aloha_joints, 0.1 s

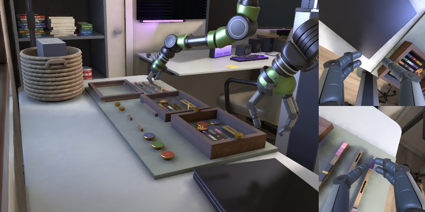R joints 84 3 77 27 -52 63, 127 -737 790, -26 -60 -75, -93 -4 36, 13, tips 0 -15 146, 12 14 147, -12 15 147. L joints -10 16 81 39 -87 106, 564 66 889, -1 0 -100, 8 -100 0, 47, tips 0 32 145, 12 -32 147, -12 -32 147. Torso joints 713. Base. Camera 1313 333 1196, -72 -61 -33, -66 75 2
[-0.174, 0.281, 1.422, 0.673, -1.512, 1.856, 0.37, 0.000, 0.032, 0.145, 0.012, -0.032, 0.147, -0.012, -0.032, 0.147, 1.472, 0.048, 1.343, 0.464, -0.911, 1.100, 0.10, 0.000, -0.015, 0.146, 0.012, 0.014, 0.147, -0.012, 0.015, 0.147, 0.713, 0.000, 0.000, 0.000]

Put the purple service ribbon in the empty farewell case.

[-0.174, 0.281, 1.422, 0.673, -1.512, 1.856, 0.37, 0.000, 0.033, 0.145, 0.012, -0.032, 0.147, -0.012, -0.032, 0.147, 1.471, 0.062, 1.295, 0.477, -0.886, 1.084, 0.10, 0.000, -0.016, 0.146, 0.012, 0.014, 0.146, -0.012, 0.015, 0.147, 0.713, 0.000, 0.000, 0.000]
